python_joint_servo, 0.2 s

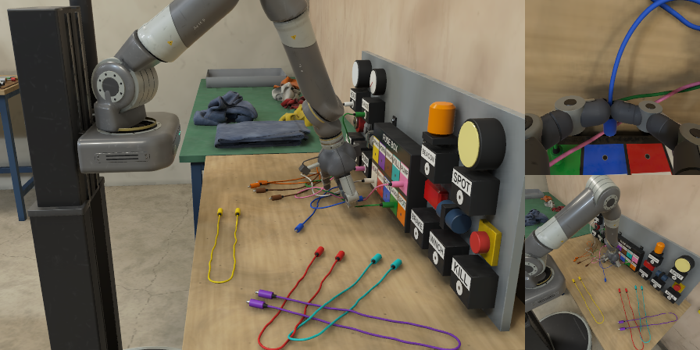R joints 21 45 30 117 -79 16 -28, 609 77 41, 30 12 -95, -9 99 10, 0, tips 0 -14 158, 30 113 166, 0 8 161, -30 114 165. Torso joints 797. Base. Camera 294 -1254 573, 6 95 -32, 100 -7 -1
arm.servo_j([0.360, 0.792, 0.527, 2.041, -1.373, 0.281, -0.491])
arm.gripper.move(0.000)
arm.move_thumb(0.000, -0.014, 0.158)
arm.move_index(0.030, 0.113, 0.166)
arm.move_middle(0.000, 0.008, 0.161)
arm.move_ring(-0.030, 0.114, 0.165)
torso.move(0.797)
base.move(0.000, 0.000, 0.000)

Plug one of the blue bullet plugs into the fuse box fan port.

arm.servo_j([0.371, 0.834, 0.542, 1.991, -1.360, 0.297, -0.550])
arm.move_thumb(0.000, -0.010, 0.156)
arm.move_index(0.030, 0.114, 0.166)
arm.move_middle(0.000, 0.002, 0.157)
torso.move(0.798)
